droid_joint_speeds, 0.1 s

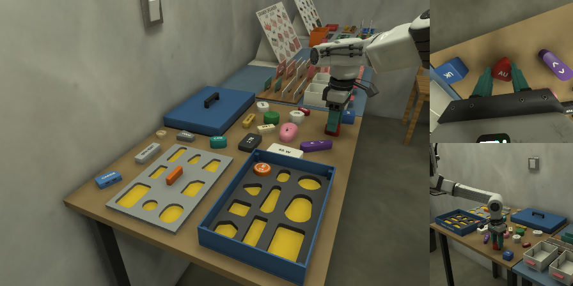R joints -66 69 114 105 -62 -74 -44, 688 51 32, 0 0 -100, 5 100 0, 40. Torso joints 533. Base. Camera 553 942 488, 47 -71 -52, -85 -53 -5

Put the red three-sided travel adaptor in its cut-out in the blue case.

[-0.04, 0.10, -0.09, 0.11, -0.10, -0.09, 0.00, 0.65, 0.002, 0.000, 0.000, 0.00]
